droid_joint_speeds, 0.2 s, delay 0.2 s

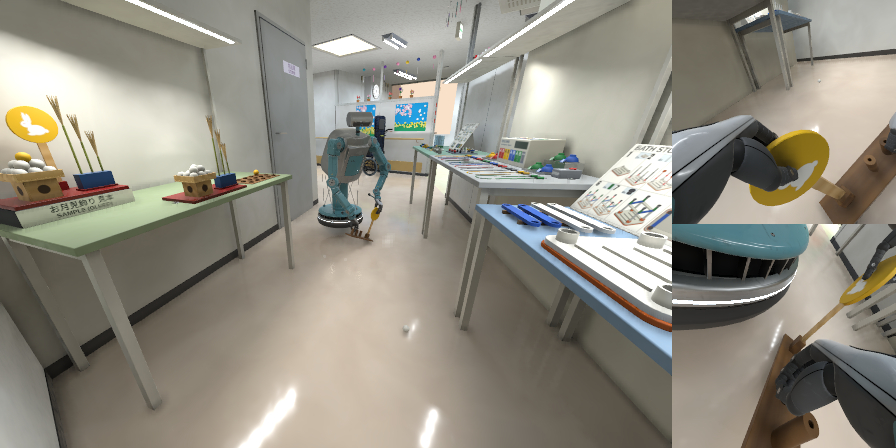R joints 24 11 -35 47 46 -32 -84, 318 -162 159, -5 -26 -96, 13 96 -27, 0, tips 18 52 115, 20 60 122, 5 60 122. L joints 43 38 -97 80 -67 -30 154, 369 117 279, -4 -47 -88, -98 17 -5, 3, tips 15 -38 124, 21 -57 125, 4 -55 125. Torso joints 17. Base. Camera 1681 -1709 1036, -66 65 -37, 70 71 -1

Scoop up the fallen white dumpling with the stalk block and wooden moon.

[0.00, 0.00, 0.00, 0.00, 0.00, 0.00, 0.00, 1.00, 0.004, 0.007, 0.001, 0.000, -0.007, 0.002, 0.000, -0.008, 0.002, 0.00, 0.00, 0.00, 0.00, 0.00, 0.00, 0.00, 1.00, 0.000, 0.000, 0.000, 0.000, 0.000, 0.000, 0.000, 0.000, 0.000, 0.000, 0.000, 0.000, 0.00]
